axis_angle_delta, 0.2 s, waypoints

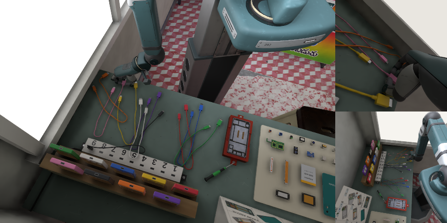R -34 -444 795, 4 -11 -99, -33 -94 10, 4, tips 19 32 105, 18 60 108, 6 44 68. Base. Camera 511 -413 1599, -43 15 -89, 20 98 7

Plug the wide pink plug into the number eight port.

position: -0.1 0.1 -0.2; rotation: 0.17 0.63 0.75 9.3; gripper: 0.3; thumb: -0.1 0.0 0.1; index: 0.1 -0.3 0.0; middle: 0.0 0.0 0.1
base: 0.0 0.0 0.0
